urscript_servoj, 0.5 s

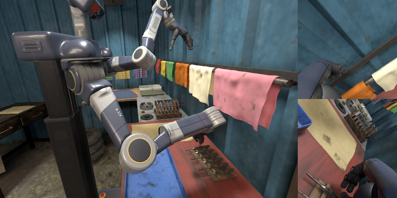R joints 44 52 -71 71 89 -70 -87, 541 -133 876, 26 14 -96, -10 99 11, 5, tips 16 40 121, 23 61 124, 6 60 123, -10 40 64, -21 39 58. L joints -41 103 34 76 -65 -116 -24, 521 115 1324, 0 0 -100, -100 0 0, 96, tips 15 12 123, 21 -106 124, 4 -106 125, -13 -107 122, -28 -104 102. Torso joints 611. Base. Camera 243 -713 1290, 9 95 -29, 99 -11 -5
servoj([0.7736, 0.9039, -1.2423, 1.2474, 1.5503, -1.2166, -1.5264]) # right
rq_move(241) # right
set_thumb([0.016, 0.040, 0.121]) # right
set_index([0.023, 0.061, 0.124]) # right
set_middle([0.006, 0.060, 0.123]) # right
set_ring([-0.010, 0.040, 0.064]) # right
set_little([-0.021, 0.039, 0.058]) # right
servoj([-0.7147, 1.7898, 0.5856, 1.3223, -1.1264, -2.0159, -0.4143]) # left
rq_move(0) # left
set_thumb([0.015, 0.012, 0.123]) # left
set_index([0.021, -0.106, 0.124]) # left
set_middle([0.004, -0.106, 0.125]) # left
set_ring([-0.013, -0.107, 0.122]) # left
set_little([-0.028, -0.104, 0.102]) # left
set_torso([0.611])
set_base([0.000, 0.000, 0.0000])

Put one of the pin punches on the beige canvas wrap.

servoj([0.7391, 0.8686, -1.2402, 1.1671, 1.5305, -1.1767, -1.5973]) # right
rq_move(206) # right
set_thumb([0.015, 0.030, 0.124]) # right
set_index([0.024, 0.063, 0.125]) # right
set_middle([0.006, 0.064, 0.125]) # right
set_ring([-0.010, 0.040, 0.066]) # right
set_little([-0.021, 0.039, 0.060]) # right
set_base([0.000, 0.000, -0.0001])
